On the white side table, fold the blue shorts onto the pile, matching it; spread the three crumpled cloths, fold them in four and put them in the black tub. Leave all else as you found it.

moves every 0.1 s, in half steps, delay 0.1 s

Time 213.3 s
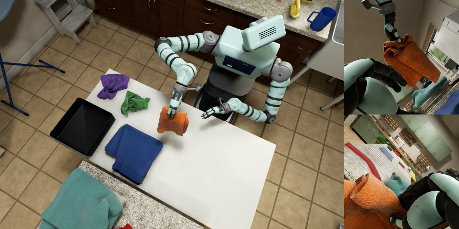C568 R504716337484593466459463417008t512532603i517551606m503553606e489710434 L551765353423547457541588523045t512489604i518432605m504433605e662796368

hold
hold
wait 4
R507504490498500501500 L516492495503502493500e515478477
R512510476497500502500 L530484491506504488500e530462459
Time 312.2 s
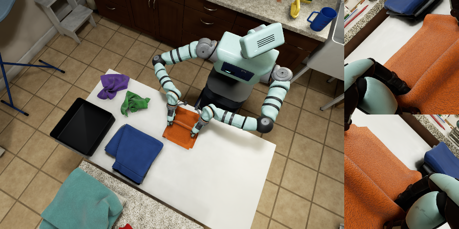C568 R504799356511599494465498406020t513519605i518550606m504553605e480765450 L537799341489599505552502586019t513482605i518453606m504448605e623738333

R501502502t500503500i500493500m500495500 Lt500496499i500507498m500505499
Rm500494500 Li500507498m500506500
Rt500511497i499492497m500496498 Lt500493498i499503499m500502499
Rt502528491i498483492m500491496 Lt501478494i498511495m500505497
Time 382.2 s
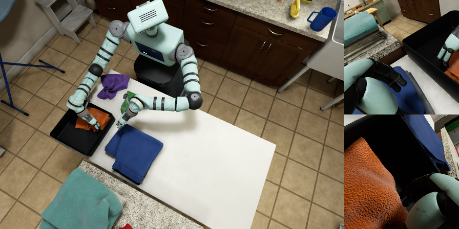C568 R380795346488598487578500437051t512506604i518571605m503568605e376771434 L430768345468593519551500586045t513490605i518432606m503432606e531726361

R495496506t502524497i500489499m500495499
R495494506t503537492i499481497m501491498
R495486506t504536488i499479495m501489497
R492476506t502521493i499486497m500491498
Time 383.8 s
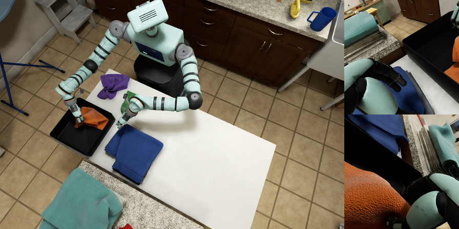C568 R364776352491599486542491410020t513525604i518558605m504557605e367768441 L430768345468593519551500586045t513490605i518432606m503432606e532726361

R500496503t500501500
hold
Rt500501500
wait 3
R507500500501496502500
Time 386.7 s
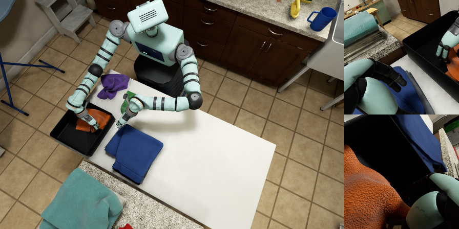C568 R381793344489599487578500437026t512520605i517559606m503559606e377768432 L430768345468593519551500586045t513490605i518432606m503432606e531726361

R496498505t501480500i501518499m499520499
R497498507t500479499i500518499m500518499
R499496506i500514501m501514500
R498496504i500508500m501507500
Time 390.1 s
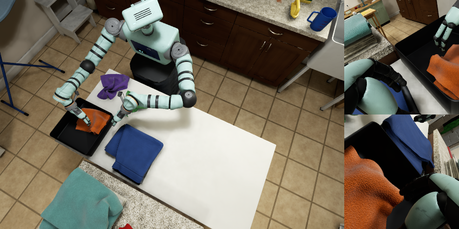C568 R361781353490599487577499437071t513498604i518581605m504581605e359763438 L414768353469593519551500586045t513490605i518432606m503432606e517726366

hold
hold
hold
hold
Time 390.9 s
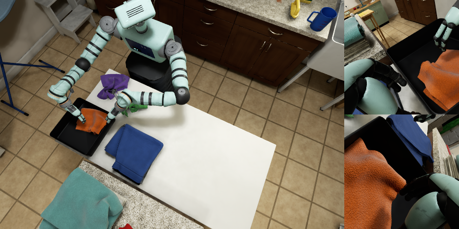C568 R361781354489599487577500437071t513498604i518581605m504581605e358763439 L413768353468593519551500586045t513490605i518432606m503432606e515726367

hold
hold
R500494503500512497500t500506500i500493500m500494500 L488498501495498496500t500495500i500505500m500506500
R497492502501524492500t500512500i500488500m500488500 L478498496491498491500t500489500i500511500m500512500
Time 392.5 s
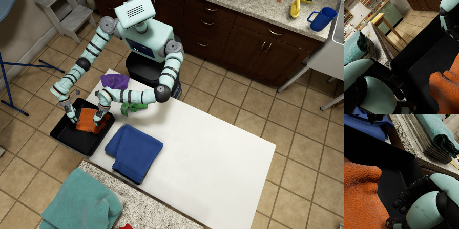C568 R358779351505600494520493402011t513528603i518550605m504552605e356768443 L396771344489599494546510588012t513473605i518448606m503448605e486725370

R489510491495528489500t501516494i500490496m500494498 L464530474496498498500
R487514489495528489500t500498501i500502501m500501500 L463538473494498499500
R489518491495528489500i500505502m500502501 L464544474494498499500
R490520493495530489500t499490503 L468546476496498498500
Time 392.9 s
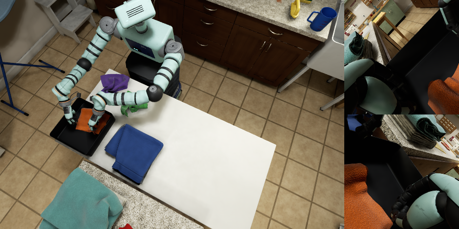C568 R355782349512599488498489401001t513534602i518547604m504550604e357771444 L388778338492599491545512589012t513473605i518448606m503448605e475731373

R492518496495530489500 L477542482495496496500
R496518498495526489500 L487536489
R497518500498516494500 L495532496496498501500
R501518502 L502526499
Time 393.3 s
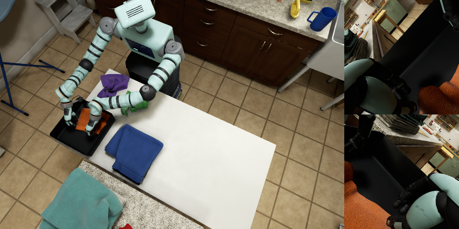C568 R353787347517597482477486404013t513527604i518552605m504552605e358775446 L383788334494599488543513589012t513473605i518448606m503448605e469737377

R504518502 L504522502
R504516502 L502522503
R501516502 L502520503
R501518502 L503518500
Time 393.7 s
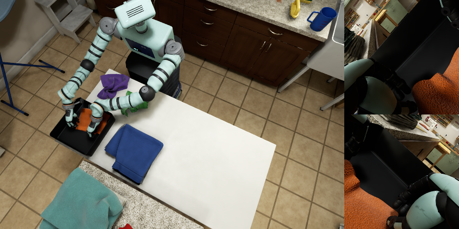C568 R353793347517597482476487404013t513526604i518552605m504552605e359777447 L383794334494599487543514589012t513473605i518448606m503448605e468740377

R504518502 L503516500
R504518502 L502512503e492506506
R501510502 L502506503
Lt500501500
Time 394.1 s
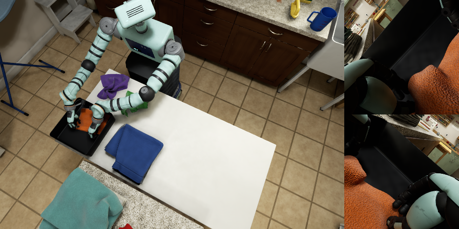C568 R354796347517597482476487404013t512527604i518552605m504552605e360778448 L383798334494599487543514589012t513473605i518448606m503448605e467741378

hold
hold
Rt500499501 L505498506502500499500
L507498510
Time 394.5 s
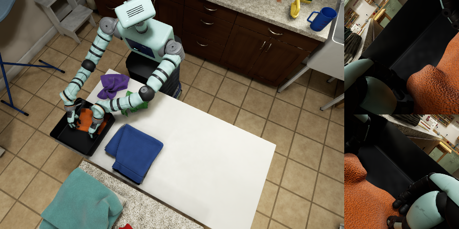C568 R353796347517597482476487404012t513527604i518552605m504552605e360778448 L383798334494599488543514589012t513473604i518448606m503448605e468741378

L508498511502500499500
L508498511t500502500
L507498510503500500500
L508498511
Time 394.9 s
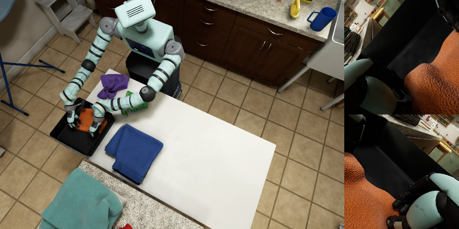C568 R353796347517597482476487404012t513527605i518552605m504552605e360778448 L384798336495599489543512589013t513473604i518448606m503448605e469741377

L507496513502500499500
L505496511503500498500
L504488509
L506478508502500499500
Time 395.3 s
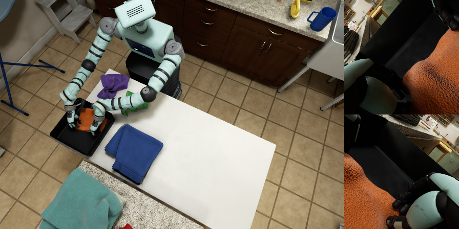C568 R353796347517597482476487404012t513527605i518552605m504552605e360778448 L385797339496599491543510590013t513474604i518448606m503448605e470740376

L505474506
L505474506502500499500t500499500
L508482514
L511492519503500500500
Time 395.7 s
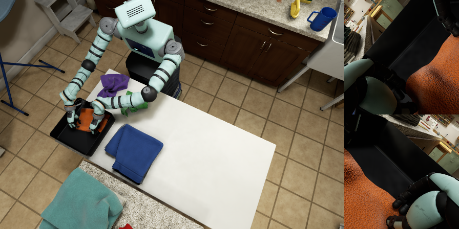C568 R353796347517597482476487404012t513527605i518552605m504552605e360778448 L386793340496600492543509590013t513474604i518448606m503448605e472738375

L512498521504500499500
Rt499499500 L512500521
L508506514
L504512505
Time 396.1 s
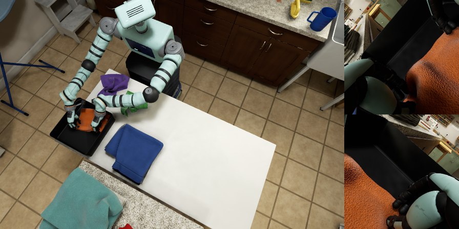C568 R354796347517597482476487404012t513527605i518552605m504552605e360778448 L388794344497600494543507590013t513473604i518448606m503448605e474738374

L501514502
L501512502
L503508500
hold
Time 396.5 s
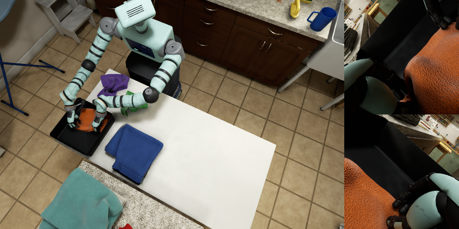C568 R354796347517597482476487404012t513527604i518552605m504552605e360778448 L388796344497600494543507590013t513473604i518448606m503448605e474739374

Rt499498500
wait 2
Lt500501500
Li500499499
Lt500501501
hold
Lt500501501i500499500
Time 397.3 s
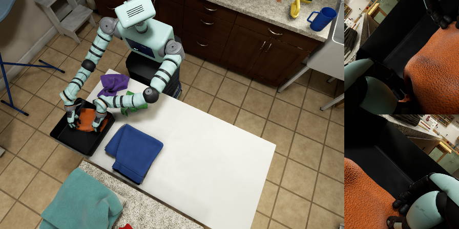C568 R354796347517597482476487404013t513526604i518552605m504552605e360778448 L388796344497600494543507590013t513473605i518447605m503448605e474739374

Rt500498501 Lt500494498i500504499m500502499
Lt501488496i500508498m500504499
hold
Lt501494498i500504499
Lt500499500i500501500
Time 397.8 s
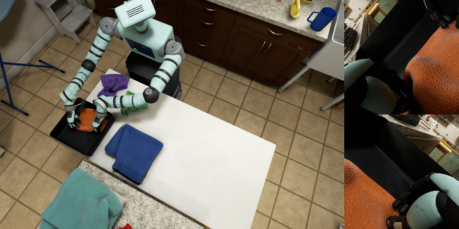C568 R353796347517597482476487404013t513526605i518552605m504552605e360778448 L388797344497600494543507590002t513466602i518451604m503451604e474740374

Lt500502501i500500501m500499501
R500500503500502503500 L500498500t500503501i500499501
R495500504501504504500 L499498496497500500500e491496504
R492498503501506504500 L497496492496500501500
R491498504502506506500 L495496489495500504500t500502501
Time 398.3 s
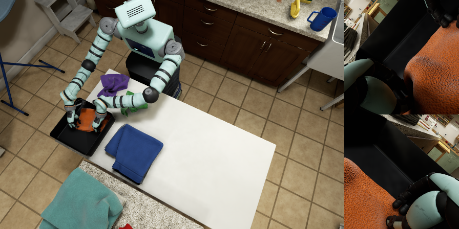C568 R353796348515597482475486404013t514526605i518552605m504552605e360778448 L388797343497600492543508590005t513468603i518450605m503451605e473739375

R488500504505508506500t497499500 L493496487495500504500
R488498504505510506500 L494496485492500503500
R488498501503510508500 L494496485492500503500
R488500501503508508500 L494498485492500503500
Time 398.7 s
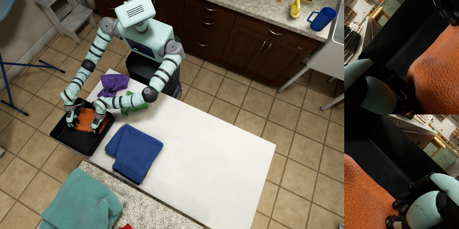C568 R350796348509598484469488406013t514526605i518552605m504552605e360777447 L386796340495599488543513589007t513470604i518450605m503451605e472739375

R488500501503508508500t497499500 L494498485495500504500
R487498502505508506500 L493496483495500504500
R487498499505508504500 L493496483492500503500
R487500499504508505500 L493496483492500503500
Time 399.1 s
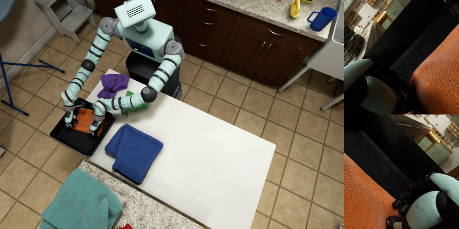C568 R347796348504599487464489407013t513526605i518552605m504552605e360776446 L384796336492598484543518589007t513470604i518450605m503451605e470741376

R489500498504508505500 L494498485495500504500t500501500
R489498498505506504500 L492498486495500504500
R492498499505506504500 L495496486494500502500
R493500497502506503500 L495496489494500502500
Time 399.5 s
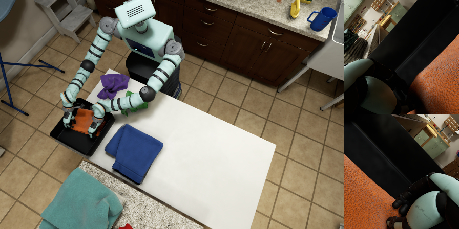C568 R345796347501599490460491409013t512526605i518552605m504552605e360774444 L382796332491597480542522588008t513471604i518450605m503451605e468742378

L496498495t500502500i500499500m500498500
R498498501t499500499 Lt500503500i500498500m500497500
R500498503501500502500t499501499 L503496500
R500500503t500501499
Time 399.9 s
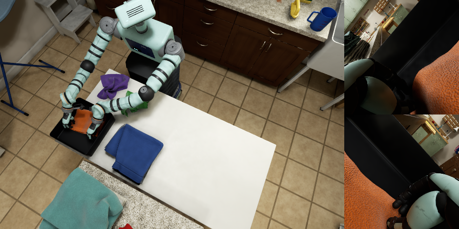C568 R344796346500600491458492410013t512526604i518552605m504552605e361773443 L381796330490597478542524587012t513473604i518449605m503448605e467742378

Rt500501500
Rt500499500 L502486503
Rt501504499i500496499m500498499 L502474503
Rt502511497i500492497m500496498 L502464503503500500500
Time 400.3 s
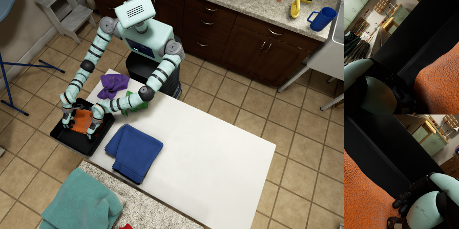C568 R344796346499600491458492410013t512526604i518552605m504552605e361773443 L381794330490597478542524587013t513474604i518448605m503448605e467741378

Rt502515495i500490496m500495498 L502458503
R501498502t502512496 L507454503507502503500
Rt501505499i500497500 L514456502510506507500e524474485
Rt500500501i500500501 L524456502513506511500
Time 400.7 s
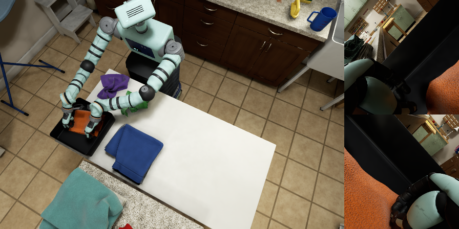C568 R343797346499600491458492410000t513537601i518544602m504547603e361773443 L382786331488598482543521588013t513474604i518448605m503448605e471735375

Rt500498501i499500501m500501501 L532458504513506511500
Rt500497501 L538462502513508511500
Rt500496502i500501501 L543466501511506509500
Rt500495502 L541472502511506509500
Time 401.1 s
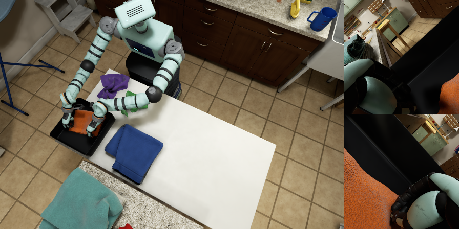C568 R344797346499600491458492410000t513535602i517545604m504548604e361773443 L388778331480598491546517587013t513474604i518448605m503448605e483731370

Ri500502501m500500501 L538478502510506507500
L526484501
Ri500501500 L511492502503500500500
Rt500497501
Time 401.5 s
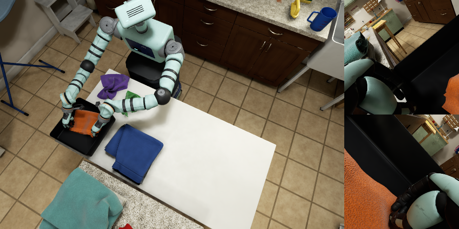C568 R344796346499600491458492410002t513533603i517547605m504548605e361773443 L395774331475597497548514587013t513474604i518448605m503448605e490730368

hold
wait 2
Rt500497501
L500500503
hold
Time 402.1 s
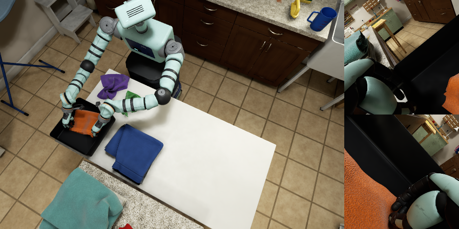C568 R344796346499600491458492410003t513532603i518547605m504548605e361773443 L394774331476597498548514587013t513474604i518448605m503448605e490730368

hold
hold
R502484503
R502470503t500496501i500502501m500502500
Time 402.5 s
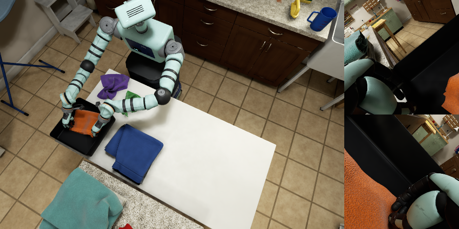C568 R344795346499600491458492410004t513531604i518547605m504548605e360773443 L394775331476597498548514587013t513474604i518448605m503448605e490730368

R502460503t500496501i500504501m500504501
R504454505t500496500i500505500m500504500 L502496503
R506452508499500498500t500497500i500504500m500503500
R508452514499498498500
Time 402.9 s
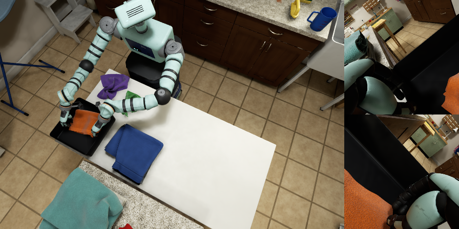C568 R344787347500600491458491410012t513527604i518551605m504552605e360771442 L394774331476597498548514587013t513474604i518448605m503448605e490730368

R510454520499498498500
R512456526499498498500
R515460531
R515462534500500497500
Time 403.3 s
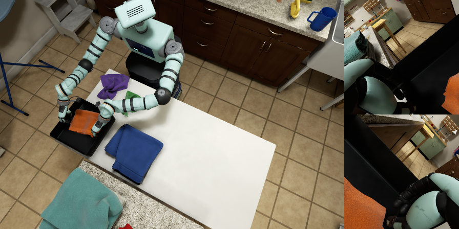C568 R346778352501599490459491409014t513526604i518552605m504552605e358771443 L394774331476597498548514587013t513474604i518448605m503448605e490730368

R513468532499500496500
R513474528
R507484517
R503494508
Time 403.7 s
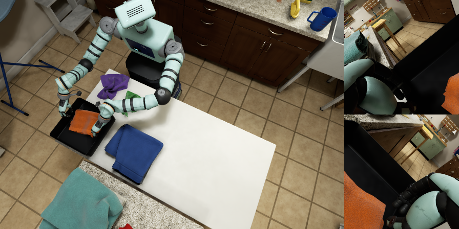C568 R349773358503599489459491409014t513526604i518552605m504552605e358773445 L394774331476597498548514587013t513474604i518448605m503448605e490730368

hold
hold
R512496496501484504500t500497500i500503500m500503500 L505494504501500502500t500503500i500496500m500497500
R522496489500470507500t500491500i500509500m500509500 L506492505t500509500i500490500m500491500
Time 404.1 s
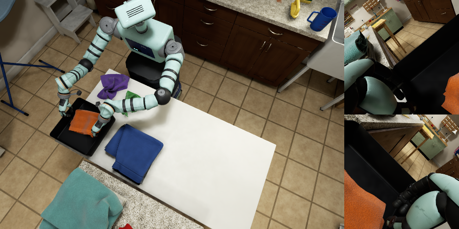C568 R349773357502599490464491407014t513526604i518553605m504553605e358772445 L394774331475597498548514587014t513474604i518448605m503447605e490730368

R525498487501466509500t500486500i500514500m500514500 L509492506501500502500t500514500i500485500m500486500
R525498487501464509500t500483500i500517500m500517500 L511492505501500502500t500514500i500486500m500486500
R525498487501464509500t500486500i500514500m500514500 L514494505504502502500m500491500
R525500487499466508500 L515494507i500496500
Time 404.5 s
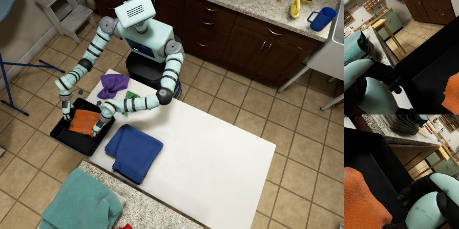C568 R355773354498600491490491401048t513510604i518570606m504570605e358770443 L396773332474597500548513587043t513488604i518432605m503432605e493730368

R525502487499466508500 L516492508501500502500
R523500488501464509500 L517490510501500502500
R523500488501464509500 L519492509503500500500
R523502488501466509500 L519492509504500502500
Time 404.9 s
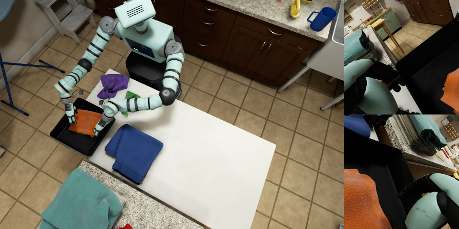C568 R359774350493599490518492402055t513505604i518573605m504574605e359768441 L400772334473596501548512587046t513490604i518431605m503431605e497729367

R522502486500466507500 L520492510
R522502486500466507500 L521492509501500502500
R522504486501466509500 L521492509
R521504488500466510500 L523492511503500500500
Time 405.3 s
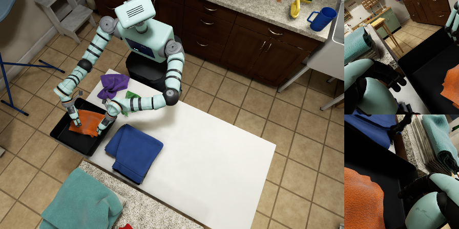C568 R364776346489599489546495411056t513505604i518573605m504574605e361764437 L405771335472596503548512587046t513490604i518431605m503431605e502729367

R521504488499466508500 L524492512504502502500
R522506486497468507500 L525492511504502502500
R523508484497470507500 L532492514506502501500
R522512482496470508500 L537490517506502501500
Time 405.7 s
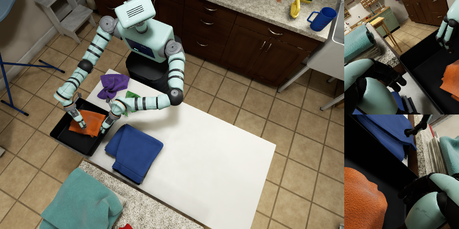C568 R368778343487598485564497423056t513505604i518573605m504574605e364761434 L410770338471595506549509587046t513490604i518431605m503431605e509728367

R524516482496470508500 L543490518506502501500
R522516482495470506500 L543490518507502503500
R518518484495470506500 L540492518507504503500
R515520489495472506500 L533492515506504501500
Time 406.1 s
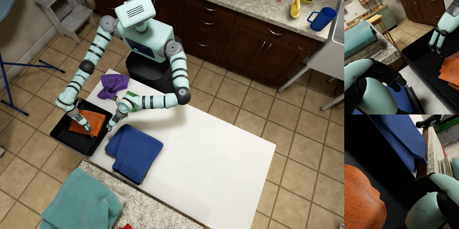C568 R373783338486597478580498440056t513505604i518573605m504574605e369757429 L419769341469594511550507586046t513490604i518431605m503431605e519726368

R511520495496474505500 L523492511506502501500
R504518499496478505500 L513494508506502501500
R501518502498488504500
R501520504
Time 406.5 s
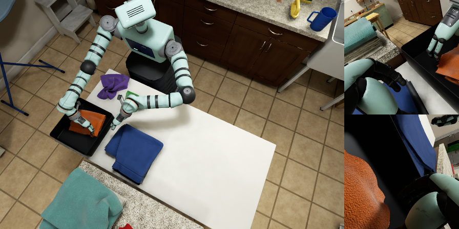C568 R374788336486596474588500453056t513505604i518573605m504574605e372754427 L422768343468594515551504586046t513490604i518431605m503431605e522726368

R501518504
R502518506
R500520507
R499522506
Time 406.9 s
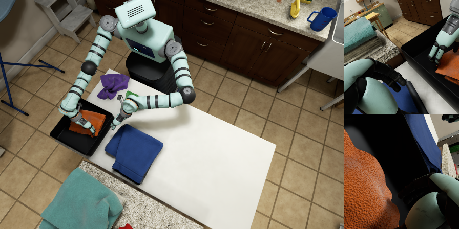C568 R374793336486596474588500453056t513505604i518573605m504574605e373756427 L422768343469594515551504586046t513490604i518431605m503431605e522726368

R501522504
R502518506
R502510506
hold
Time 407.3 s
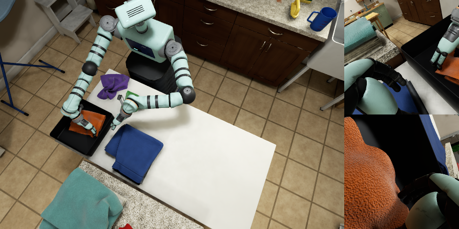C568 R374797336486596474588500453055t512505604i518573605m504574605e373757427 L422768343469594515551504586046t513490604i518431605m503431605e522726368

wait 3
Rt501499500
L498498501
hold
hold
Rt501499501
R499500506
Rt501504501i500498500m500497500
Ri500495500m500495500
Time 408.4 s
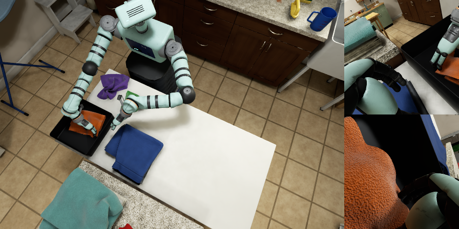C568 R374797336486596474588501453056t512505605i518573605m504574605e373757427 L422768343469594515551504586046t513490604i518431605m503431605e522726368

Rt500503500
Ri500495500m500495500
Ri500495500m500495500
Rt501503500i500495500m500495500
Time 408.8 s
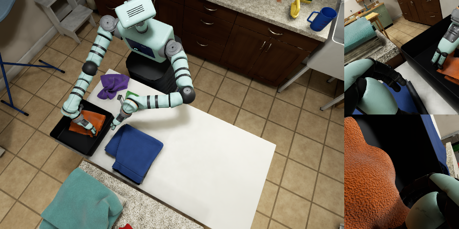C568 R374797336485596474588501453049t512507605i518568605m504568605e373757427 L422768343469594515551504586046t513490604i518431605m503431605e522726368

Rt501504500i500495500m500495500
Ri500495500m500495500
Ri500495500m500495500
Rt501504500i500495500m500495500
